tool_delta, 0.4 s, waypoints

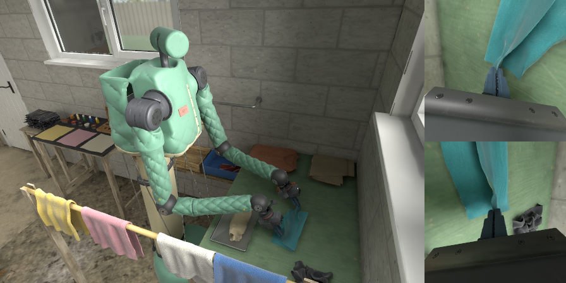R 281 1105 866, 51 83 -22, 76 -56 -32, 2. L 423 1117 1063, 51 83 -22, -76 56 33, 2. Base. Camera 1974, -3 53 85, 100 6 0

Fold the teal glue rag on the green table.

R500469521492500500502 L501525513507500500502 B500500500
